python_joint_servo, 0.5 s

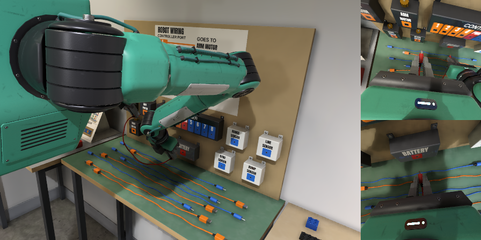R joints 84 9 -126 96 -141 64 -66, 593 3 880, 57 -1 -82, 0 -100 1, 11. L joints 91 45 -113 127 -140 72 -85, 550 174 1029, 58 0 -82, -1 -100 -1, 11. Torso joints 760. Base. Camera -146 -589 1385, 75 57 -35, 62 -79 5
right.servo_j([1.472, 0.157, -2.191, 1.679, -2.461, 1.109, -1.159])
right.gripper.move(0.011)
left.servo_j([1.593, 0.782, -1.968, 2.208, -2.445, 1.255, -1.489])
left.gripper.move(0.011)
torso.move(0.760)
base.move(0.000, 0.000, 0.000)

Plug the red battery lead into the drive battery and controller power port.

right.servo_j([1.460, 0.148, -2.192, 1.605, -2.448, 1.063, -1.195])
right.gripper.move(0.000)
left.servo_j([1.581, 0.772, -1.964, 2.165, -2.445, 1.230, -1.505])
left.gripper.move(0.000)
